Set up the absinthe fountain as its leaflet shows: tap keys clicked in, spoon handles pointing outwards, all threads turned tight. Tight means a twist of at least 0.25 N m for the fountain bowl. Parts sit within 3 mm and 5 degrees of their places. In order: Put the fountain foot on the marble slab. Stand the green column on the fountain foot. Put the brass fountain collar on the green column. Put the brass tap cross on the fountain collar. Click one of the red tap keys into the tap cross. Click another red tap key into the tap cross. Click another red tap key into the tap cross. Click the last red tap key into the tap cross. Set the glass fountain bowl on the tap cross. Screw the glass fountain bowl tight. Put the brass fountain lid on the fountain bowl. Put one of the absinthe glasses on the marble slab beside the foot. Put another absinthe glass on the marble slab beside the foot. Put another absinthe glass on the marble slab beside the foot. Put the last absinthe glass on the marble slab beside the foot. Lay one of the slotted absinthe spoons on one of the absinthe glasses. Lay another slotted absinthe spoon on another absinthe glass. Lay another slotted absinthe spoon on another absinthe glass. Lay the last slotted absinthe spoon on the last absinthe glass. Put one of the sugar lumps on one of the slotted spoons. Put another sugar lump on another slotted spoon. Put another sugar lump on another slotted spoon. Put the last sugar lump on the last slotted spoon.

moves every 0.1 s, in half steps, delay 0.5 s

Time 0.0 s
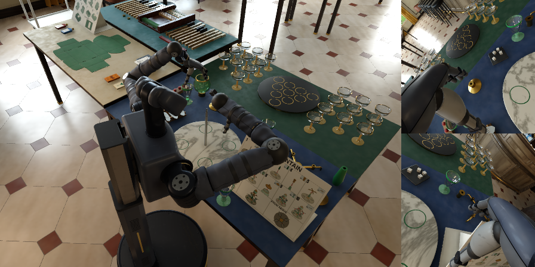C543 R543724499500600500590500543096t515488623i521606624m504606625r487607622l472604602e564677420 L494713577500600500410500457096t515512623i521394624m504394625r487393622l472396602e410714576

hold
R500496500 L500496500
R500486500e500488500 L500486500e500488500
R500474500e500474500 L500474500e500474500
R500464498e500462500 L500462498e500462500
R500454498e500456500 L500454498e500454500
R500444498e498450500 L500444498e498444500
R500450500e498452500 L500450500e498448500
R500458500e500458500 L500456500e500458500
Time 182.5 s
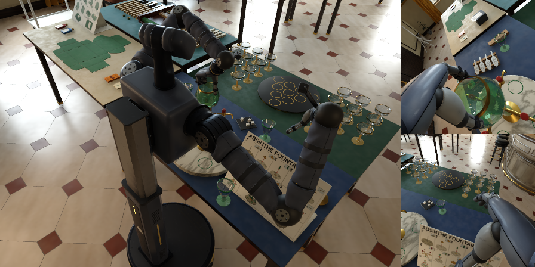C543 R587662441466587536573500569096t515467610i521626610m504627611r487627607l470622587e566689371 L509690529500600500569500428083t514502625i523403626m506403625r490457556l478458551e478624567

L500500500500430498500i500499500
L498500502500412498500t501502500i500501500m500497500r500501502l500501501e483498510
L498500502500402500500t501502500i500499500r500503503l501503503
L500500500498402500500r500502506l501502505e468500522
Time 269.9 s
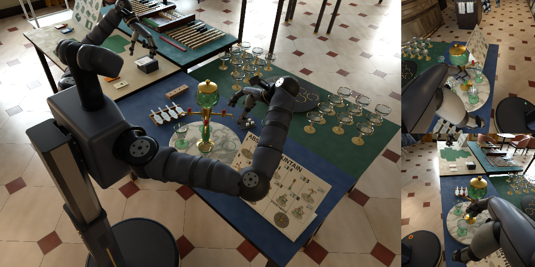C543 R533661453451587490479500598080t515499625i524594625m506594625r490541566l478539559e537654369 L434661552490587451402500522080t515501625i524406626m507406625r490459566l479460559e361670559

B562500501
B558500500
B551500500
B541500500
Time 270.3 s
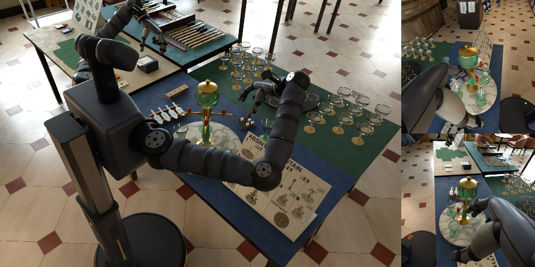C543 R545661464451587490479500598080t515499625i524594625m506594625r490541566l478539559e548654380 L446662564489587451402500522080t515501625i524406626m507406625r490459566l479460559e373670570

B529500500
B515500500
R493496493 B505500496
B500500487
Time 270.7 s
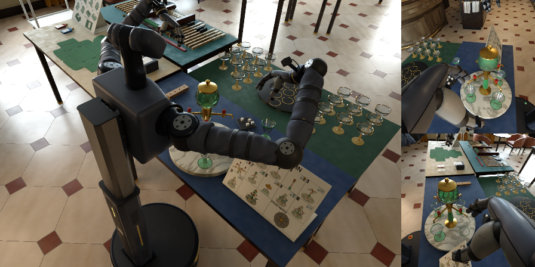C543 R564662483451587490479500598080t515499625i524594625m506594625r490541566l478539559e567654399 L465662583489586451402500522080t515501625i524406626m507406625r490459566l479460559e391670589

B499500473
L504500500 B499500460
R506502497 B500500450
L508500497 B500500441
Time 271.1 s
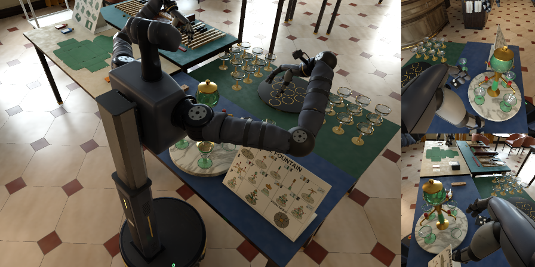C543 R574662494451586489479500598080t515499625i524594625m506594625r490541566l478539559e576654409 L475662593489586451402500521080t515501625i524406626m506406625r490459566l479460559e400670598

B500500434
B500500428
L498498498 B500500425
R500500498 B500500423
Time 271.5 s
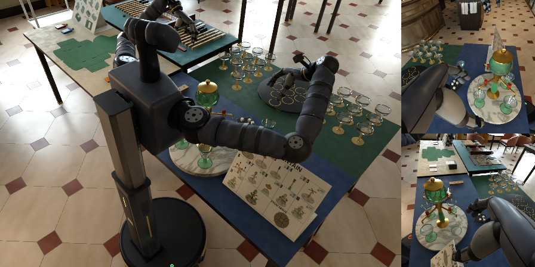C543 R574661484451587493485500599080t515499625i524594625m506594625r490541566l478539559e572654400 L482662590486586452404500528080t515501625i524406626m507406625r490459566l479460559e409670601

B500500423
B500500426
B499500431
B499500437
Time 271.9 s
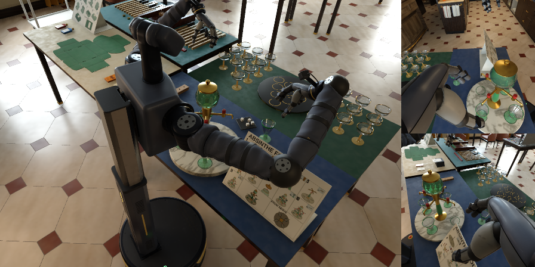C543 R576661459450587502505500600080t515499625i524594625m506594625r490541566l478539559e557654378 L506662581477586455411500546080t515501625i524406626m507406625r490459566l479460559e436670606

R498500502 B500500445
L498500502 B500500456
R502500504 B500500468
L498500504 B500500479
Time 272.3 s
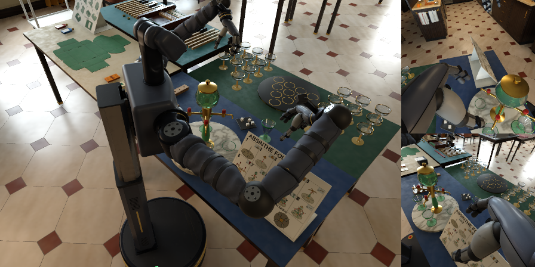C543 R571662430452587514527500596080t515499625i524594625m506594625r490541566l478539559e534654355 L531662564467586462424500565080t515501625i524406626m507406625r490459566l479460559e468670605

hold
R498498504 L496500504
hold
R500500502
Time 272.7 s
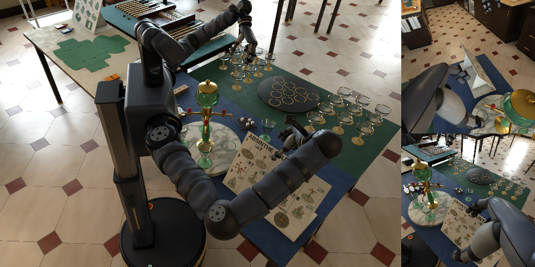C543 R563662410455587522543500590080t515499625i524594625m506594625r490541566l478539559e514654342 L546662549461586468436500577080t515501625i524406626m507406625r490459566l479460559e491670599

hold
hold
hold
L500500500
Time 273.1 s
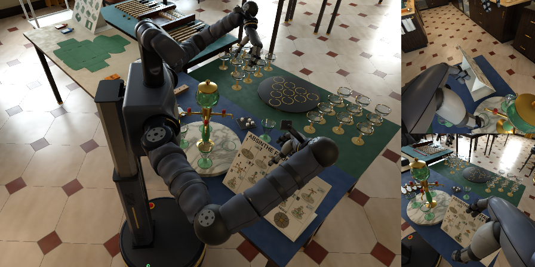C543 R561661406456587524547500589080t515499625i524594625m506594625r490541566l478539559e509654340 L548662545460586469439500579080t515501625i524406626m507406625r490459566l479460559e496670598

hold
hold
L511524505498492502500t500501500i500497500m500498500
L523552510496482504500
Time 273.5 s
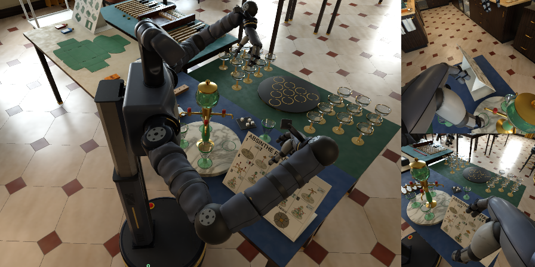C543 R561662406456587523546500589080t515499625i524594625m506594625r490541566l478539559e510654340 L548662546460586469439500579080t515501625i524406626m507406625r490459566l479460559e496670598

L536580516495472507500
L544598519493464507500
L547606521491462507500
L546606519490462505500
L546606519490460505500
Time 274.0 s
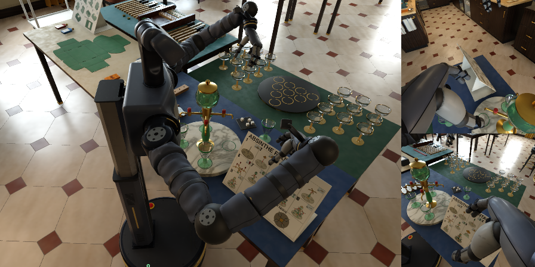C543 R561662406456587523546500589080t515499625i524594625m506594625r490541566l478539559e510654340 L549663546461586468437500578081t515502625i524405626m507405625r490459566l479460559e495671598

L546606519490460505500e466518506
L546606519490460503500
L546606519490460501500
L546608517490462501500
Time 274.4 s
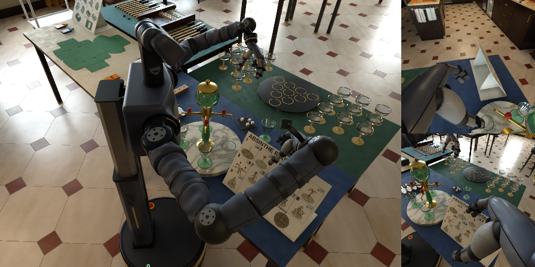C543 R561661406456587523546500589080t515499625i524594625m506594625r490541566l478539559e510654340 L560686550466581452418500558084t515502625i524403626m507404625r490459566l479460559e485679601

L546606517488462501500
L548606515488462501500
L550606513490462501500
L549606511490462499500
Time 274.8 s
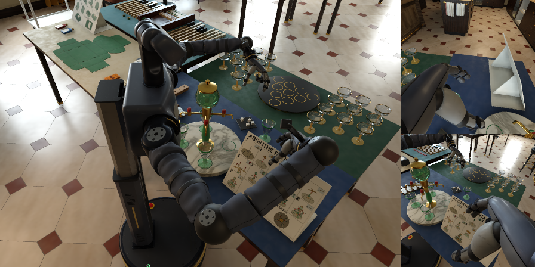C543 R561661406456587523546500589080t515499625i524594625m506594625r490541566l478539559e510654340 L569706553477577440406500535084t515502625i524403626m507404625r490459566l479460559e480682601

L547604511490462497500e513550472
L539586508492468499500
L529564507494476499500
L516534502496486498500
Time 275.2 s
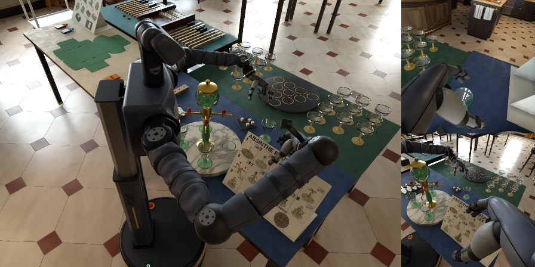C543 R561661406456587523546500589080t515499625i524594625m506594625r490541566l478539559e510654340 L579729556494571430400500508084t515502625i524403626m507404625r490459566l479460559e479691599

L506512499
hold
hold
hold
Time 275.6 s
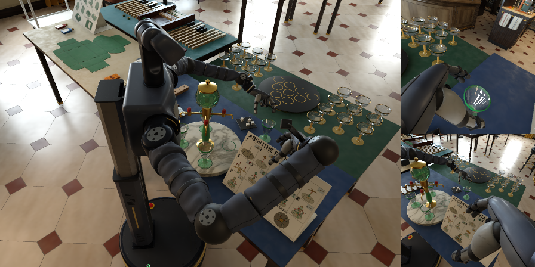C543 R561661406456587523546500589080t515499625i524594625m506594625r490541566l478539559e510654340 L590750559513566426402500482084t515502625i524403626m507404625r490459566l479460559e482702593

hold
L503512490
L506526479
L509540469
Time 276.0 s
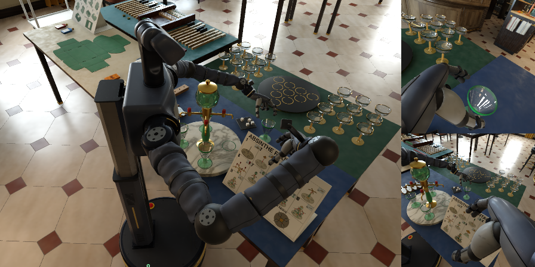C543 R561661406456587523546500589080t515499625i524594625m506594625r490541566l478539559e510654340 L592754559518564425403500476084t515502625i524403626m507404625r490459566l479460559e483705591

L510544465
L509540469
L506530477t500497500i500503500m500504500
L503516488t500490500i500511500m500512500
L501506494t500490500
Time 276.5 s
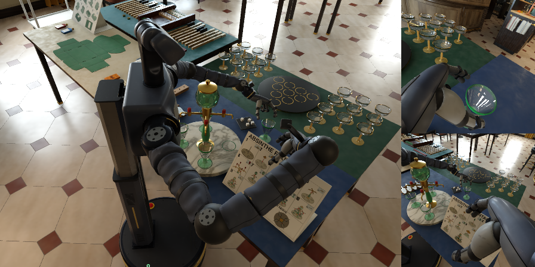C543 R561661406456587523546500589080t515499625i524594625m506594625r490541566l478539559e510654340 L593757557518564426403500476084t515502625i524403626m507404625r490459566l479460559e484706590

Lt499491500i500510500m500512500
Lt499491500i500510500m500512500
Lt500491500i500511500m500505500
Lt500502500i500499500m500500499
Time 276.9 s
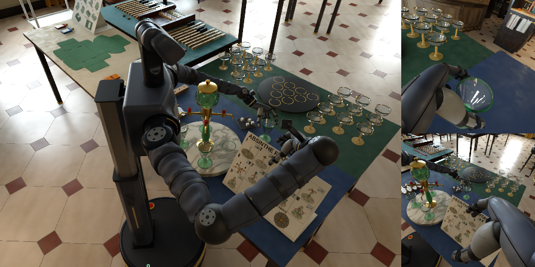C543 R561662406456587523546500589080t515499625i524594625m506594625r490541566l478539559e510654340 L595765550518564425403500476082t515502625i524404626m507405625r490459566l479460559e486712585

Lt501497500i500499500m500501499r500500499
Lt501492499i499501499m500504499r500500497l500500497
Lt501491499i500503499
Lt501491499i500505499m500506499r500500497
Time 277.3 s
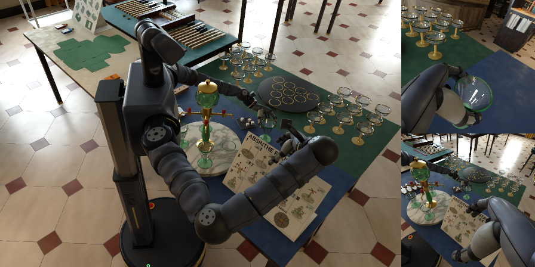C543 R561661406456587523546500589080t515499625i524594625m506594625r490541566l478539559e510654340 L595766550518564426403500476057t515491625i524417626m507420626r490459566l479460559e487712584

Lt501490499i500507500m500508499r500500497l501499498
Ll501499498
Lr500500497l501499498
Li500505500m499506499l500500498
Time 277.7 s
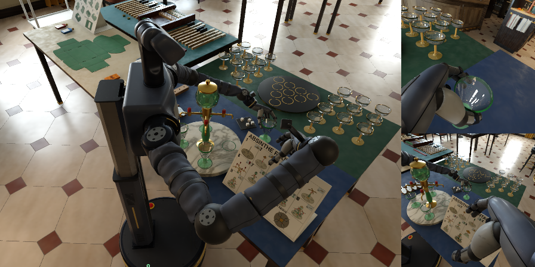C543 R561662406456587523546500589080t515499625i524594625m506594625r490541566l478539559e510654340 L595766550518564426403500476057t515490625i524417626m507420625r490459565l479460559e487712584

Li500504500r500499497l500500498
hold
L500490500r500499497l500499498
L498482500
L498468500
L500458502r500499499
L500458502
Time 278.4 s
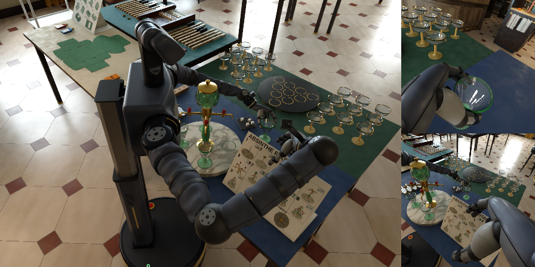C543 R561662406456587523546500589080t515499625i524594625m506594625r490541566l478539559e510654340 L595766550518564426403500476055t515490624i524419626m506422625r490459559l479459553e487712584

L498468500
L500482500e501484512
hold
hold
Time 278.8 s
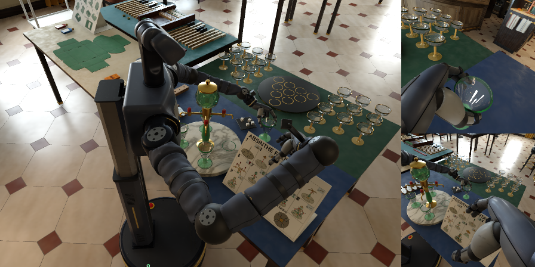C543 R561662406456587523546500589080t515499625i524594625m506594625r490541566l478539559e510654340 L595763550518564426403500476055t515490624i524418626m506421625r490458557l478458551e486710586

hold
L475496493500512500500
L448494485500526500500
L421492480500538500500
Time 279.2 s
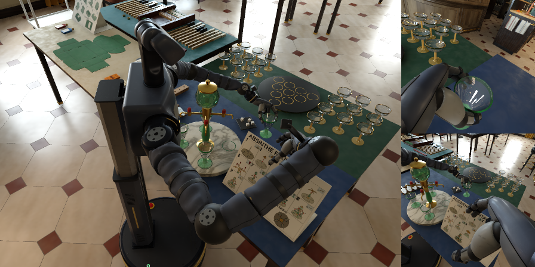C543 R561662406456587523546500589080t515499625i524594625m506594625r490541566l478539559e510654340 L595756550519564426403500476055t515490624i524418626m506421625r490458556l478458551e486706589

L405490476500546500500
L398488473500552500500
L398488471498554500500
L398490471498554500500e477482515
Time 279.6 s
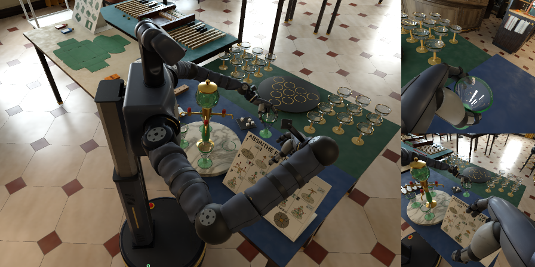C543 R561662406456587523546500589080t515499625i524594625m506594625r490541566l478539559e510654340 L593756549516564425402500479055t515490624i524418626m506421625r490458556l478458551e485706590

L400490469498552500500
L414494469500542500500
L432502469500530500500
L454508469500516502500
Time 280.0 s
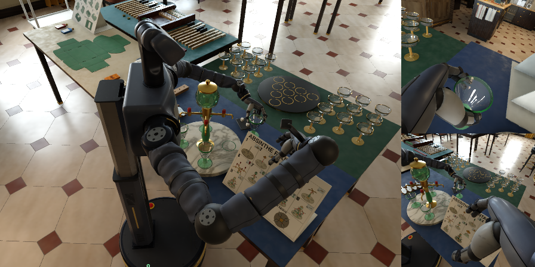C543 R561661406456587523546500589080t515499625i524594625m506594625r490541566l478539559e510654340 L570754543488565425401500516055t515490624i524418626m506421625r490458556l478458551e476704593

L472512467498506502500
L478516468
L483516472
L488508481
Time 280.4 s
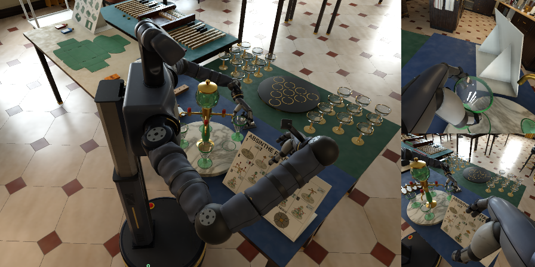C543 R561662406456587523546500589080t515499625i524594625m506594625r490541566l478539559e510654340 L552752538466564432411501545055t515490624i524418626m506421625r490458556l478458551e473702596

hold
hold
hold
L500506504
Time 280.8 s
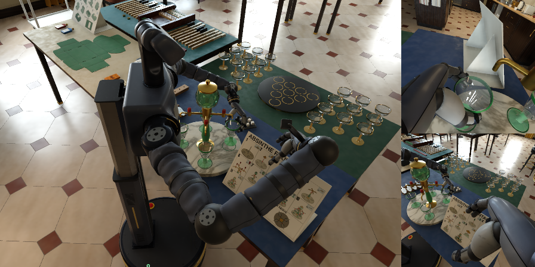C543 R561662406456587523546500589080t515499625i524594625m506594625r490541566l478539559e510654340 L544755531460564434414500552055t515490624i524418626m506421625r490458556l478458551e470703596

L500512504
L500514502
L500514502t501492500i499504500m501504499
L500510500t500497500i500501500m500501500
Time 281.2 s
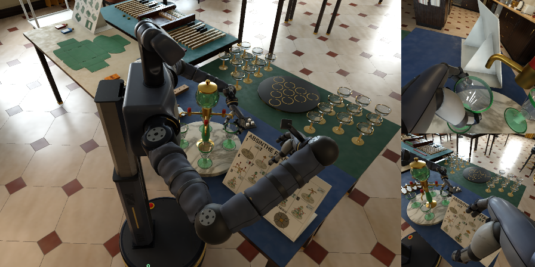C543 R561662406456587523546500589080t515499625i524594625m506594625r490541566l478539559e510654340 L542756529460564434414500551055t515490624i524418626m506421625r490458556l478458551e469703595

Lt500501500i500499500m500499500
L500502500t500502500i500498500m499498500
Lt500503500i500496500m500497500
Lt500504500i500495500m500496500
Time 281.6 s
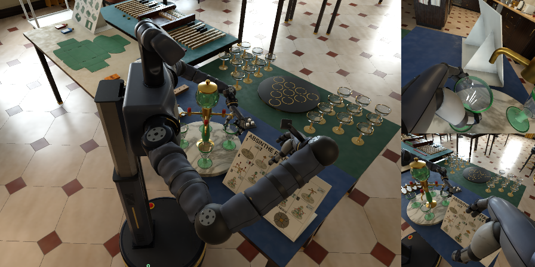C543 R561661406456587523546500589080t515499625i524594625m506594625r490541566l478539559e510654340 L543759529460564434414500551055t515490624i524418626m506421625r490458556l478458551e470704595

Lt500510500i500489500m500486500r500500503l500501501
Lt500507500r500501504l500502505
L500498502r500502507l500501504
L505494510l500501503
L510488517r500501505l500500502
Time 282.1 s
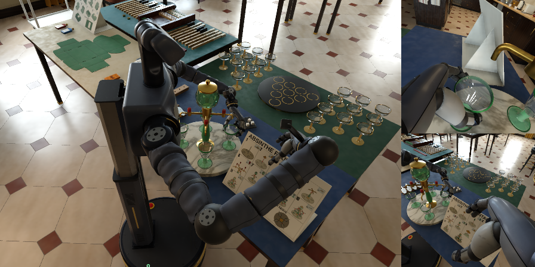C543 R561661406456587523546500589080t515499625i524594625m506594625r490541566l478539559e510654340 L543760529460564434414500551061t515493624i523415626m506419625r490458556l478458551e470705594

L515482525r500500502
L520478532r500500502l501500502
L524472540
L525468546l500500502
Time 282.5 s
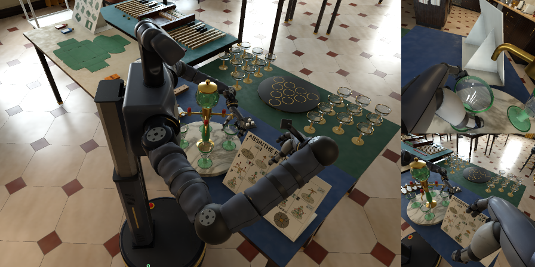C543 R561662406456587523546500589080t515499625i524594625m506594625r490541566l478539559e510654340 L543760530460564434414500552080t515501624i523406626m506406625r490460563l478460555e470705594

L523470542l500500502
L519478530
L510488515
hold
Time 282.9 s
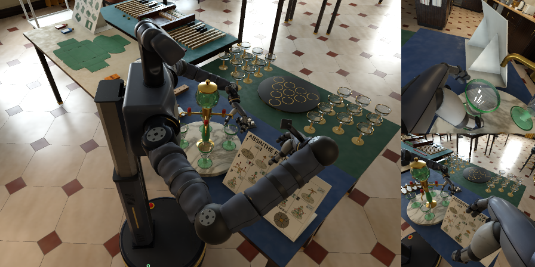C543 R561662406456587523546500589080t515499625i524594625m506594625r490541566l478539559e510654340 L546756536460564434414500551080t515501624i523405626m506405625r490460565l478460557e471704595

hold
L500500500
hold
Lt500501500i499498500m500506499
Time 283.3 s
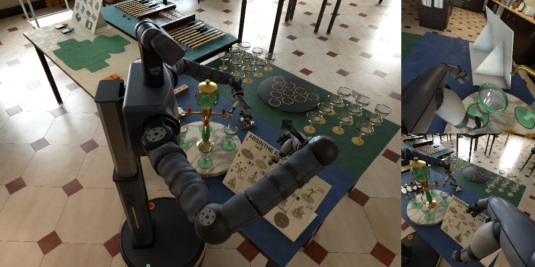C543 R561661406456587523546500589080t515499625i524594625m506594625r490541566l478539559e510654340 L551750543461564434414500551080t515501624i523405626m506405625r490460566l478460559e474702595

Lt500505500i496495500m499527491
Lt501508500i494491499m499542474
Lt500509499i493492498m500541460
Lm502523460
Lt500503499i498498499
hold
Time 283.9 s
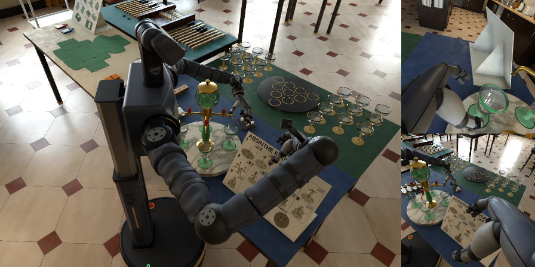C543 R561662406456587523546500589080t515499625i524594625m506594625r490541566l478539559e510654340 L551750544460564434414500551080t515502624i523404626m506409625r490460566l478460560e474702595

Lm500501497
hold
hold
L504496520511492493500t500490502i499512502
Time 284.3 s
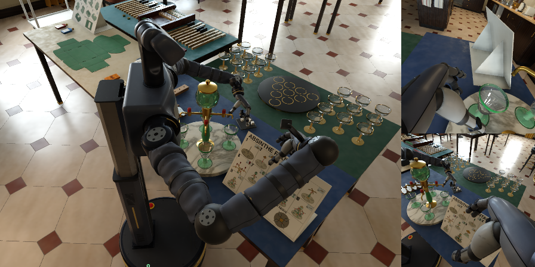C543 R561661406456587523546500589080t515499625i524594625m506594625r490541566l478539559e510654340 L551750544460564434414500551071t515511623i515395624m506456580r490460566l478460560e474702595

L508494541523484487500t500484501i499518498e473456525
L513492561536474482500t500485499i500516496
L518496574544468481500t500490494i500512487
L525502582548464483500t500490488i501511485
L529506579547464487500t501490484i502510488
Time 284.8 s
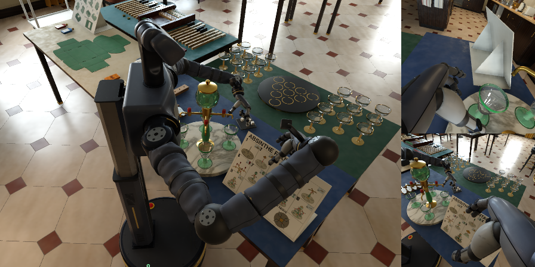C543 R561662406456587523546500589080t515499625i524594625m506594625r490541566l478539559e510654340 L552750545463566435413500550068t515510624i515397624m506457575r490460566l478460560e473700596

L529508565539468490500t501489488i502510495
L523510550529476493500t501488493i501509499
L513508527516486496500t501490498i500505500
L505502510506496499500t500496499i500504500
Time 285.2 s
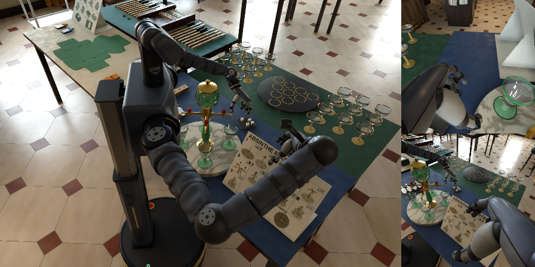C543 R561661406456587523546500589080t515499625i524594625m506594625r490541566l478539559e510654340 L555750559482585450405499533041t515493621i515418616m506457574r490460566l479460560e467690601

L500500500
Lt500501500i500502500
Lt501498500
Lt501497500i500501500
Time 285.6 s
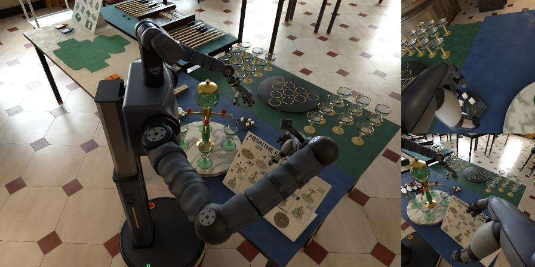C543 R561662406456587523546500589080t515499625i524594625m506594625r490541566l478539559e510654340 L562752572497596471401500512021t516479607i517430608m506457574r490460566l479460560e465683604

Lt500500499i500501500 B493500505
Lt500498499i501504499m500500498r500500499l500500499 B482500514
Lt500499500i500501500m500499500r499500500l500501500 B469499525
R486494502 L488494501t500497500i500503499m500500499r500500499l500500499 B458499534
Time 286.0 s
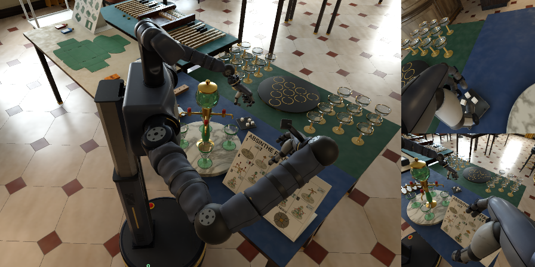C543 R561661406456587523546500589080t515499625i524594625m506594625r490541566l478539559e510654340 L562752573497596473401500512017t517477606i517433608m506457574r490460566l479460560e465682604

L488496503t500499500i499498500m500500501r500500501l501500501 B448498540
R492496501 B441498545
R498500500 B437497548
B437497549
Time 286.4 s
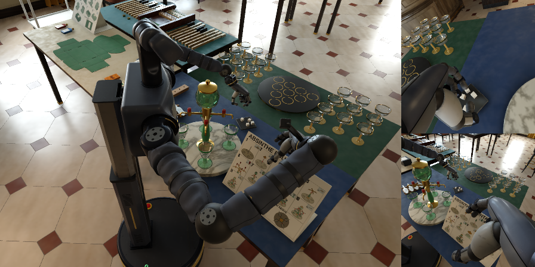C543 R559662408455586522544500590080t515499625i524594625m506594625r490541566l478539559e508654340 L555753575497596473400499509013t517474606i518435607m506457573r490460566l478460559e459683604

Lt500500501 B439497547
B443498543
B450498537
B460499530
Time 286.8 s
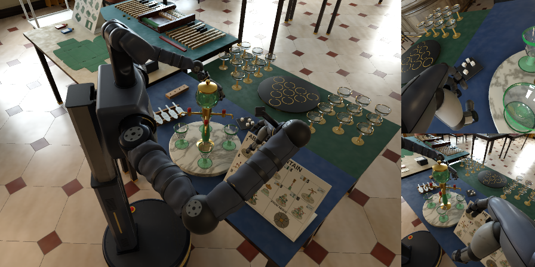C543 R541661420453587516532500595080t515499625i524594625m506594625r490541566l478539559e502654345 L516753585501596472400500497012t517472606i517433607m506457574r490460566l479461560e422682601

R508502499 B472499521
L508502501 B485499511
R510504501 L510502501
R508504501
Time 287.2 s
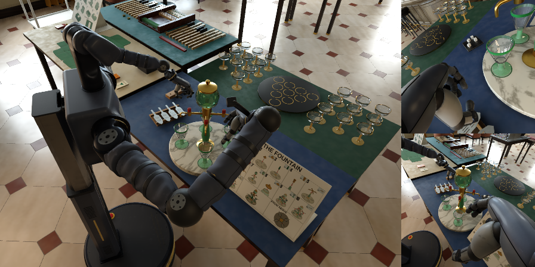C543 R520661429451587510519500598080t515499625i524594625m506594625r490541566l478539559e492654350 L474752589505596473402500483013t517473607i517433608m506457574r490460566l479461560e377682592

L504502500
hold
hold
hold
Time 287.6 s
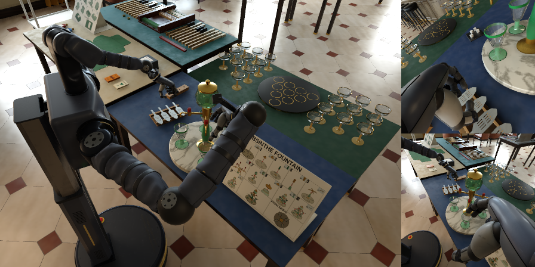C543 R512661431451587507513500599080t515499625i524594625m506594625r490541566l478539559e487654352 L456752589507596473403500477013t517473607i517433608m506457574r490460566l479461560e355682585

hold
hold
hold
hold
